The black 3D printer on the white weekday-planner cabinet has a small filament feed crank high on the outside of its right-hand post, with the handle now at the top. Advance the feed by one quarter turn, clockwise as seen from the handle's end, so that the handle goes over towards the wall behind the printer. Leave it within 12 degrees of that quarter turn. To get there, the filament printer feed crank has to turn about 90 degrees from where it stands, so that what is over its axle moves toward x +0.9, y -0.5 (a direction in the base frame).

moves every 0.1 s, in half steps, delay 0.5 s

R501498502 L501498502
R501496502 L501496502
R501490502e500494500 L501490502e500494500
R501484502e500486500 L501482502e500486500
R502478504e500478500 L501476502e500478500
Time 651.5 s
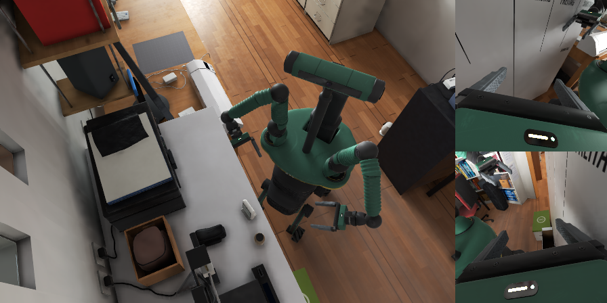C561 R516893453546549426414505450110e550818510 L590893380414544525530505595110e641822429

R502472504e498472501 L501470502e500472500
R501464502e498466501 L501464502e500466500
R501458502e499460498 L501458502e500460500
R499452503e502458499 L500454504e501456502
R499446503e504456500 L500448504e499456503
R501444502e505456502 L501444502e498456505
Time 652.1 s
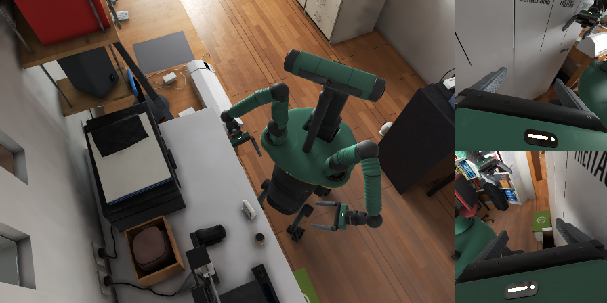C561 R516890454546549426414505450110e550814510 L590890380414544525530504595110e641818429

R501448502e503458501 L501446502e499456503
R501456502e500458500 L501454502e500458500
R501458502e497458499 L501458502e499458498
R501458502e498458501 L501456502e499458498
R501456502e500458500 L501454502e500458500
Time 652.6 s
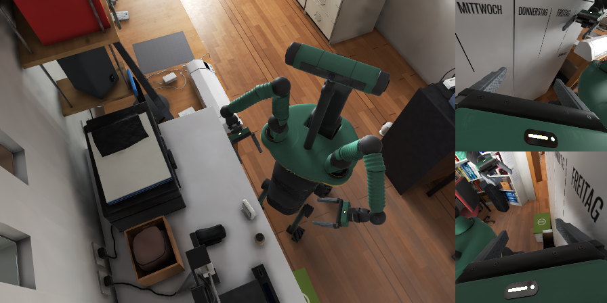C561 R516878454546549426414505450110e551803510 L590878380414544525530504595110e640806430

R502458504e500458500 L501456502e500458500
R502456504e500458500 L501456502e500458500
R501456502e500458500 L502458504e502458499
R501454502e500458500 L501454502e500458500
R501456502e500458500 L501454502e500458500
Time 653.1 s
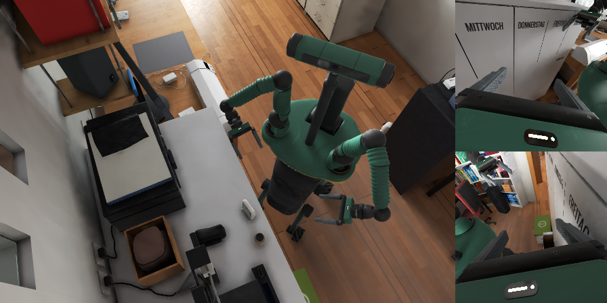C561 R516867453546549426414505450110e551792511 L590866380414544525530504595110e640795430

R501456502e499458498 L499456503e500458500
R501454502e500458500 L502456504e500458500
R500454504e500458500 L501454502e500458500
R502456504e500458500 L501454502e500458500
R501458502e498458501 L501456502e500458500
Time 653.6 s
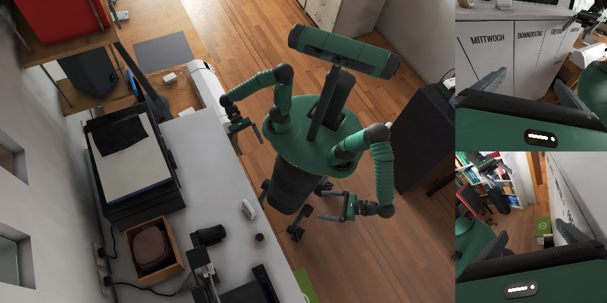C561 R516855453546549426414505450110e551780511 L590855380414544525530505595110e640784430

R501458502e498458501 L502458504e500458500
R501456502e497458499 L500458504e500458500
R500454504e500458500 L499454503e500458500
R502454504e500458500 L501452502e500458500
R501456502e500458500 L501454502e500458500
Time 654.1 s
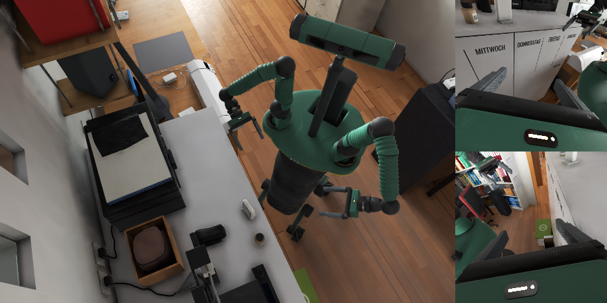C561 R516844453546549426414505450110e551769511 L590844380414544525530505595110e640773430

R501458502e497458499 L502458504e502458499
R501456502e500458500 L502456504e500458500
R501456502e500458500 L501456502e500458500
R502454504e500458500 L501454502e500458500
R500454504e500458500 L501454502e500458500
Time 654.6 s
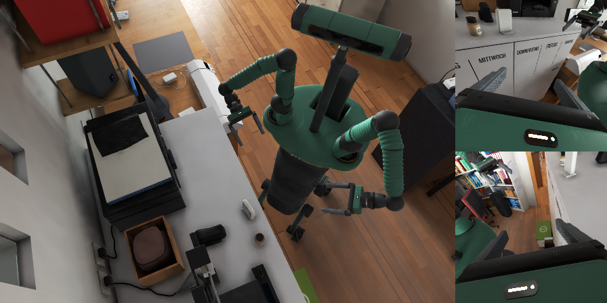C561 R516833454546549426414505450110e551758510 L590833380414544525530504595110e640762430

R501454502e500458500 L502454504e498458501
R501456502e500458500 L500454504e500458500
R502456504e500458500 L499456503e500458500
R502456504e500458500 L501456502e500458500
R501458502e497458499 L501458502e502458499
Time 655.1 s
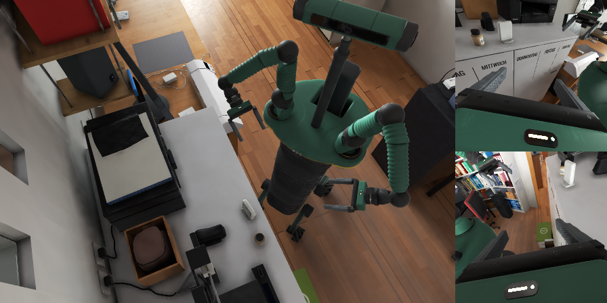C561 R516822453546549426414505450110e551747510 L590822380414544525530504595110e640751430

R501456502e498458501 L502456504e500458500
R500454504e500458500 L502454504e500458500
R502456504e500458500 L502454504e500458500
R501456502e500458500 L501456502e500458500
R501458502e497458499 L501458502e499458498
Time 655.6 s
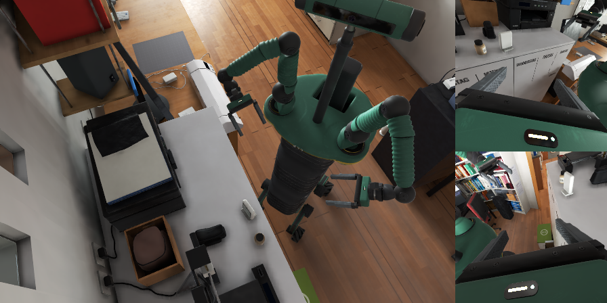C561 R516811453546549426414505450110e551736510 L590811380414544525530505595110e640739430

R499462503e496458500 L501462502e501458497
R502468504e493460499 L502468504e503460494
R502474504e496470500 L502474504e503470496
R502482504e498482501 L502482504e500482500
R502490504e500494500 L499488503
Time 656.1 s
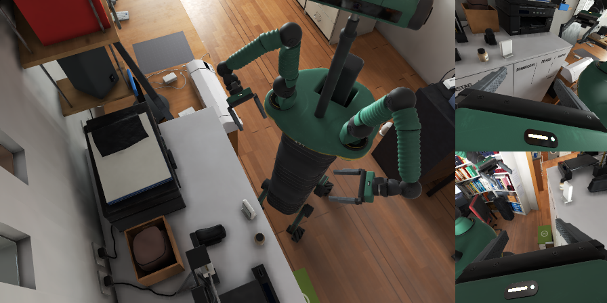C561 R516800453546549426414505450110e551725510 L590800380414544525530505595110e640728430

L499492503
hold
hold
R501496502 B500500498
B500500491
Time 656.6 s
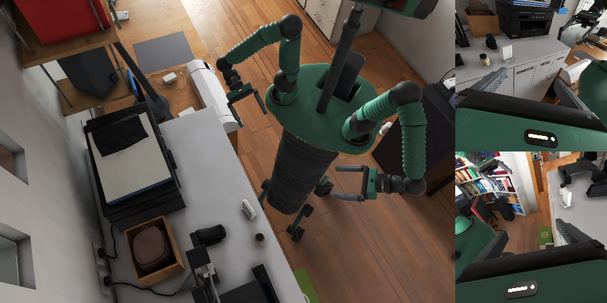C561 R516794453546549426414505450110e550718510 L590794380414544525530505595110e641722429

B501500481
B501500472
B502499463
B502499454
B502499446
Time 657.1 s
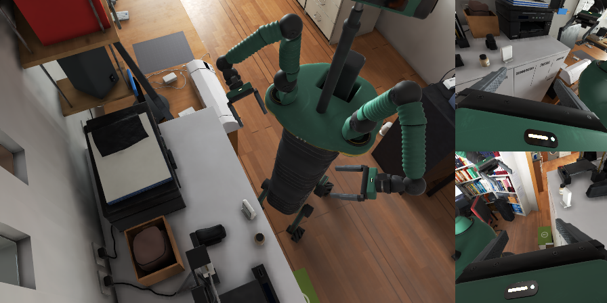C561 R515794454545549425413505451110e550718511 L588793380414544526531504595110e640722429

B502499439
B503499433
B503499428
B503499424
B503499422
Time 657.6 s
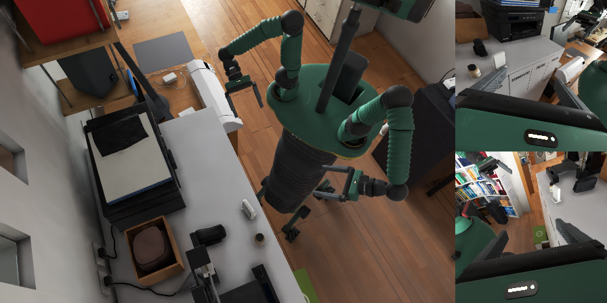C561 R510794465535549420407505463110e551718516 L573793383418544537543504590110e632722425

R502496504 B503499421
B503498420
B503498421
B503499424
B502499428
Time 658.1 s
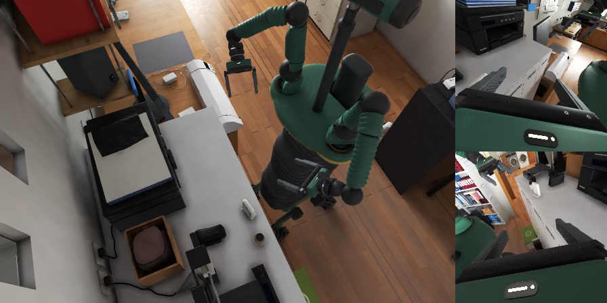C561 R504794490512549413401505489110e558718528 L543793394431544558566504575110e612722419

B502499432
B502499438
B502499445
B502499452
B502500460
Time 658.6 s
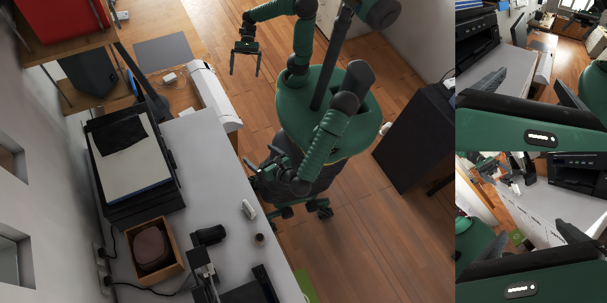C561 R507793522484549414402505521110e571718541 L512793418453544577586504550110e583722420

B501500470
B501500479
B501500489
hold
hold
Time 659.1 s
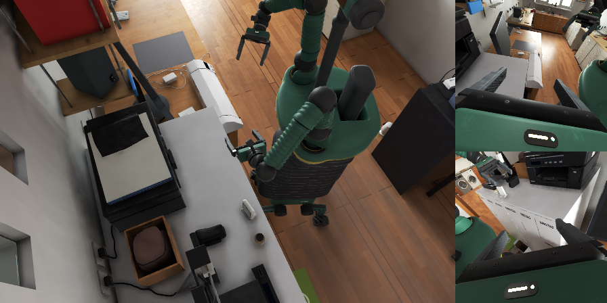C561 R513793540467549419409505540110e579718546 L498793437470545584595504532110e567722424

L501494493496498502500 B500500500
L500490487492496502496
L496486475481490503500
L494480463473486505496
L491472448469484505500
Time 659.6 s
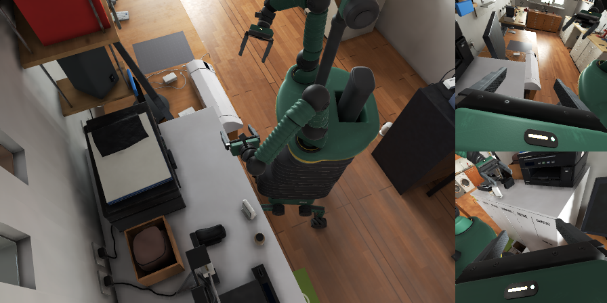C561 R515793543464549421410505544110e581718546 L495793441473544585596504528110e564722426

L488466434467482506496
L484458418467482506500
L482454408467482506496
L481452402465482507500
L482452397465480507497
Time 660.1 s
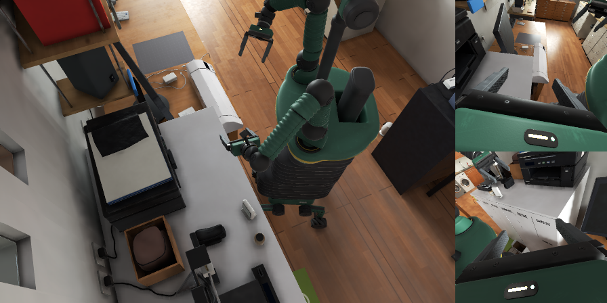C561 R515793543464549421410505544110e581718546 L493790432464558573593513535102e570719432

L482450397465480507500
L482450397465482507496
L483452394466482509500
L483452394466480509496
L480454393465480507500
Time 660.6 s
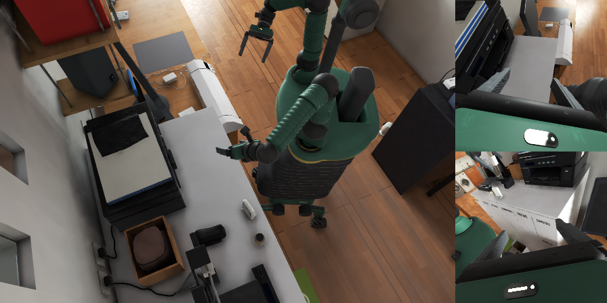C561 R515793543464549421410505544110e581718546 L488778408450574546585530543091e573719436

L480454393465480507497
L480454393465480507500
L482454392465482507496
L480454393465482507500
L480458393465480507497
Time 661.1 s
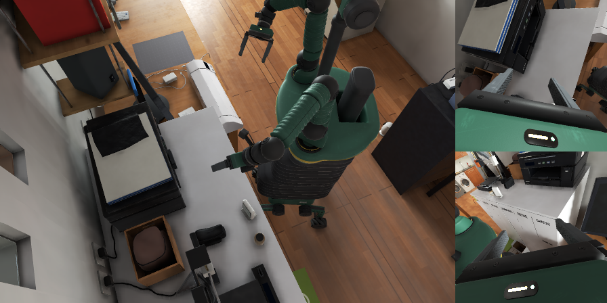C561 R515793543464549421410505544110e581718546 L483766380441580512575549545083e571719433

L481462399465480507500
L481464406463482508496
L483470419463482508500
L485476429465480507497
L488482446470482507500
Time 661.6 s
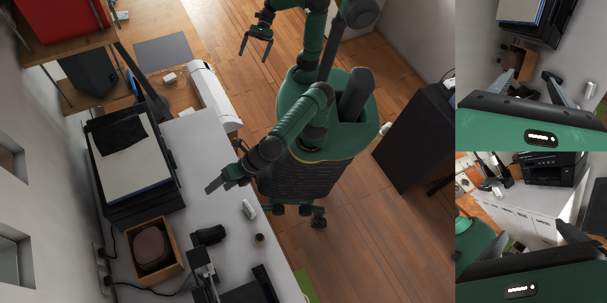C561 R515793543464549421410505544110e581718546 L478755354438576481566564540073e568720428

L490488458473486505500
L492492472479490504500
L496494484488494502500
hold
L503498501498498501500
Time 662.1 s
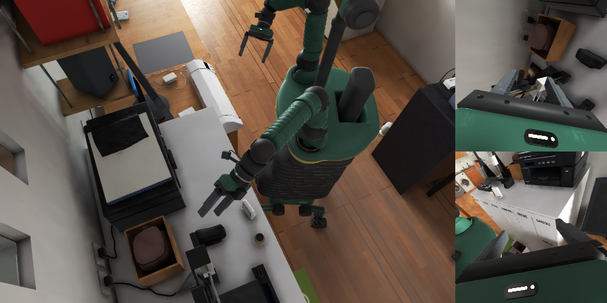C561 R515793543464549421410505544110e581718546 L473748332440562450556578528066e564722425

L504498503498500501500
hold
hold
hold
hold
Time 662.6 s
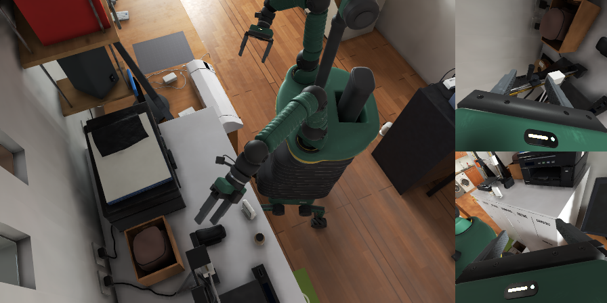C561 R515793543464549421410505544110e581718546 L471747326442554439553582522066e562722426

L505496502
L508494503
hold
hold
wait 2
L491508487500498500492
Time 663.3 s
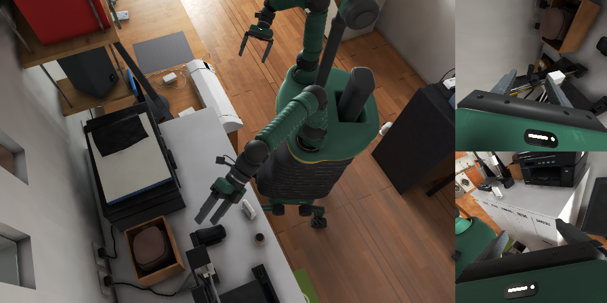C561 R515793543464549421410505544110e581718546 L472747326442553439553582521066e563722426

L476520472500498500482
L464530458e467522454
L458536450501500502491
L462536452
L470528464498500501496
L482516478
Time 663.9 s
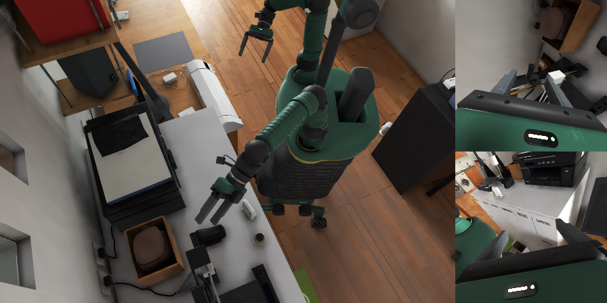C561 R515793543464549421410505544110e581718546 L471747325442553438553582522060e562722425

L490506489
hold
hold
hold
L504496503500500500480
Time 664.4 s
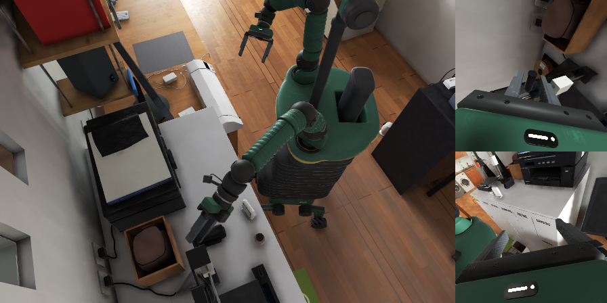C561 R515793542464549421410505544110e581718546 L460757313443554438553582522035e552730413

hold
hold
hold
hold
L501496502
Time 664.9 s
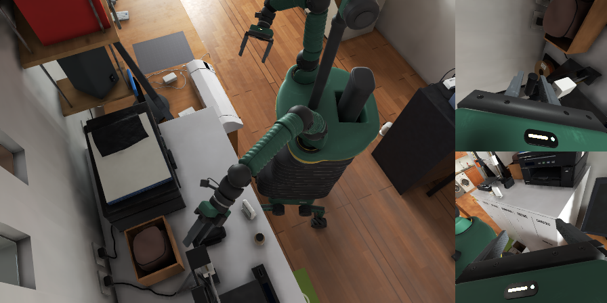C561 R515793543464549421410505544110e581718546 L459758312442553438552582522035e551731412

L497498499
L492500497
L484502495
L478506493
L475510491
L478514491501500502507
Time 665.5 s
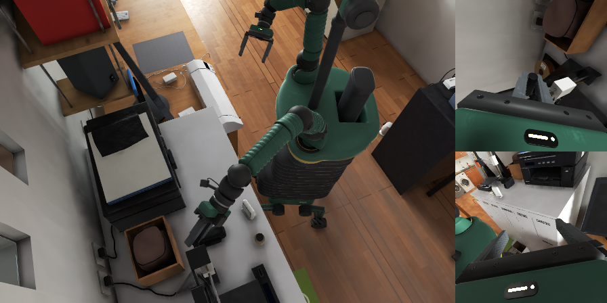C561 R515793543464549421410505544110e581718546 L459758312443554438553582522019e550731411

L478518493
L483520493
L486522494
L489520497
L491522496500498500506
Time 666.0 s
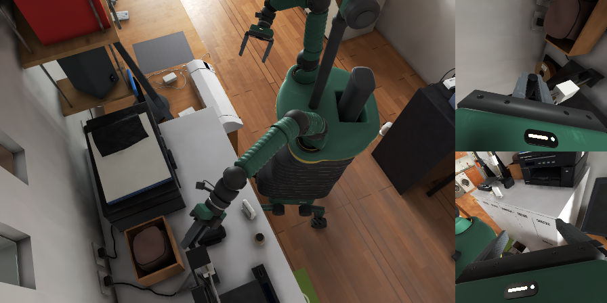C561 R515793543464549421410505544110e581718546 L455760310442553438553582522019e547735409

L495516498
L497508499
L497506499501500502500
hold
hold
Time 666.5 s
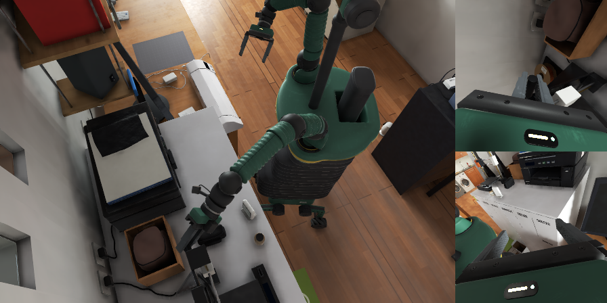C561 R515793543464549421410505544110e581718546 L451764309442553438552582521018e544737407

hold
hold
hold
L500498500500500500500
hold
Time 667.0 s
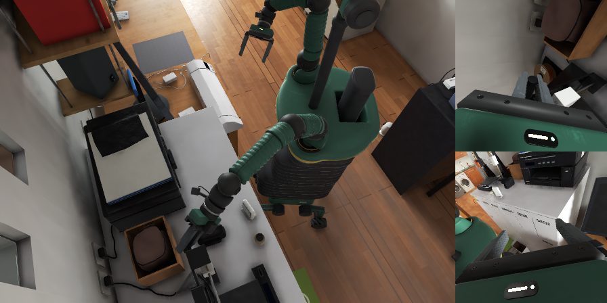C561 R515793543464549421410505544110e581718546 L451766309442553438552582521019e544737407

hold
hold
L503496501
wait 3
L503498501500500500521
hold
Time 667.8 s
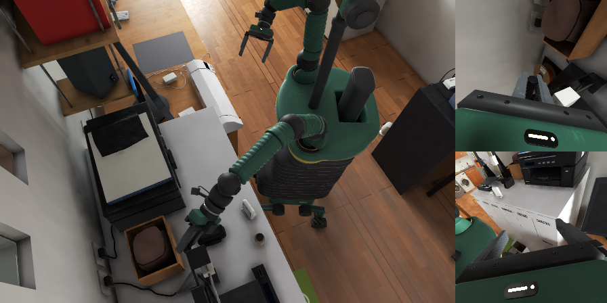C561 R515793543464549421410505544110e581718546 L451766309442553438553582521019e544737407

hold
hold
L505494504500500500511
L507490510
L513486516501500502513
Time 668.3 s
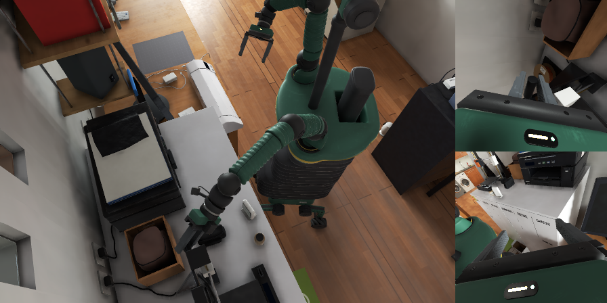C561 R515793543464549421410505544110e581718546 L451766308442553438553582522034e544737407

L524476528
L537464541500500500514
L549454551
L554450556500500500513
L554452556
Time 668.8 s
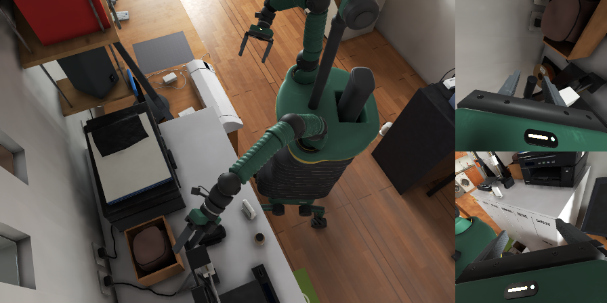C561 R515793543464549421410505544110e581718546 L451766309442553438553582522057e544737408

L546456550500500500509
L535466536
L523478522
L510490511
hold
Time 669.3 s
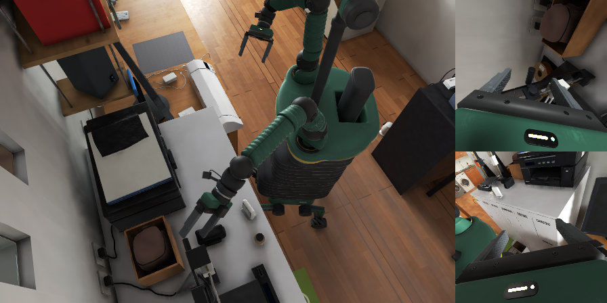C561 R515793543464549421410505544110e581718546 L462756320442553438552583521090e554727418

hold
L504498500
hold
hold
hold
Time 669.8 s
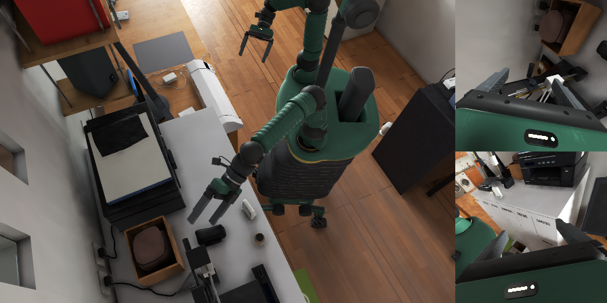C561 R515793543464549421410505544110e581718546 L468751327442553438552583521099e561722426

hold
hold
hold
hold
hold
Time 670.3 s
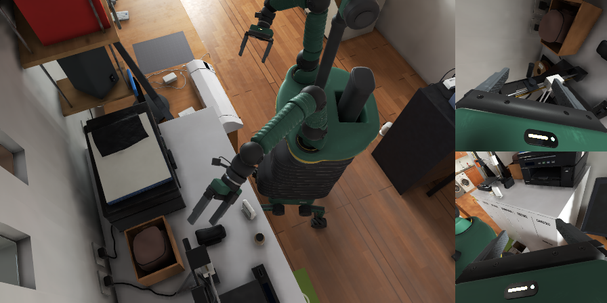C561 R515793543464549421410505544110e581718546 L468751327442553438552583522099e561722426

hold
hold
hold
hold
hold
hold
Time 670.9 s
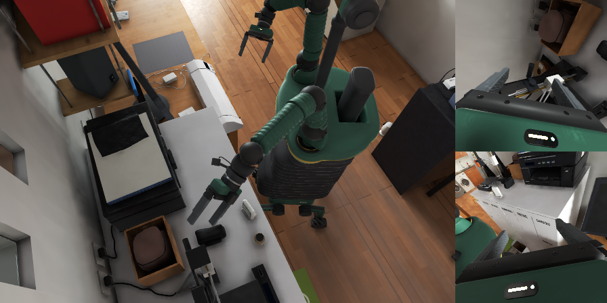C561 R515793543464549421410505544110e581718546 L468751327442553438552583522099e561722426

hold
hold
hold
hold
hold
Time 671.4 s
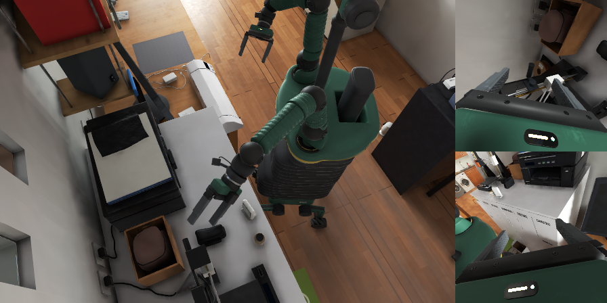C561 R515793543464549421410505544110e581718546 L468751327442553438552583522099e561722426

done
